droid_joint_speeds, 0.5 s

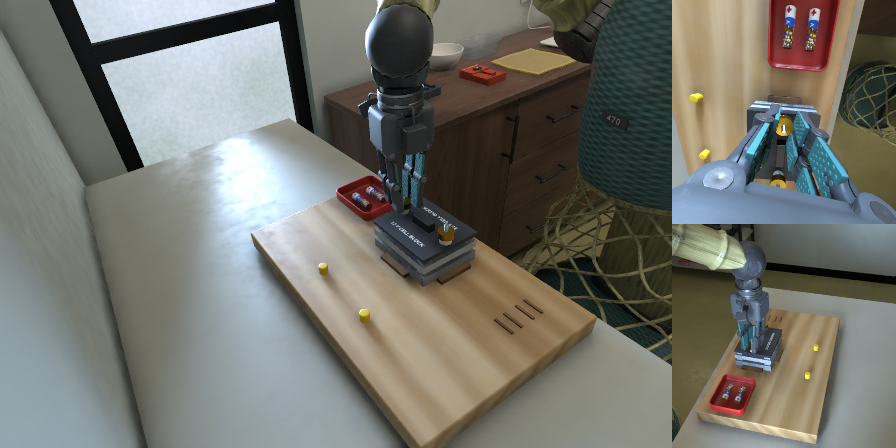R joints 138 6 42 96 -36 -59 143, 718 72 122, 0 0 -100, -100 2 0, 20. Torso joints 477. Camera 982 591 504, -22 -77 -60, -93 35 -11

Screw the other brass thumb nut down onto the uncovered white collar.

[-0.09, 0.10, 0.15, 0.01, -0.20, -0.07, -0.56, 0.71, 0.003]
